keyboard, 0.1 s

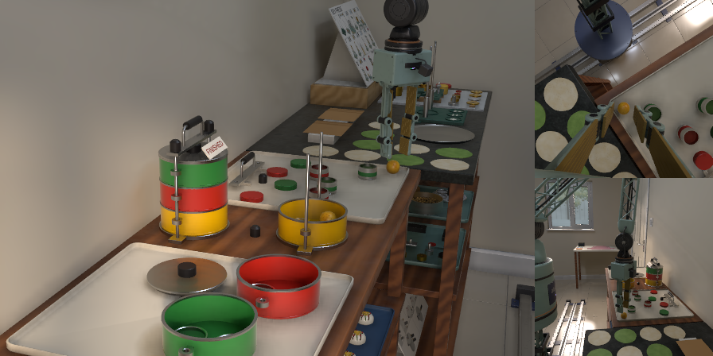R 329 497 1770, 0 100 0, -86 0 -52, 48. Camera 573, 0 31 95, 100 -2 0

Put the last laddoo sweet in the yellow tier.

> f8
